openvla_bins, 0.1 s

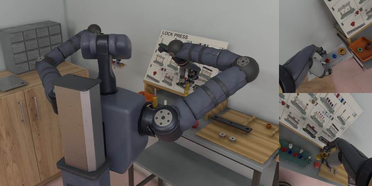R 221 -41 1413, 2 91 41, 74 -29 61, 16, tips 15 30 124, 24 61 125, 7 60 125, -10 43 56, -22 42 51. L -149 -173 1725, 2 91 41, -70 31 -65, 49, tips 16 -14 124, 24 -78 125, 7 -78 125, -10 -42 56, -22 -42 51. Base. Camera 1561, -1 -91 -42

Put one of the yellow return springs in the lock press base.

122 129 133 129 126 126 2 128 128 128 128 128 128 128 128 128 128 128 128 128 128 128 128 128 128 128 128 128 93 128 128 128 128 128 128 128 128 128 128 128 128 128 128 128 128 128 128
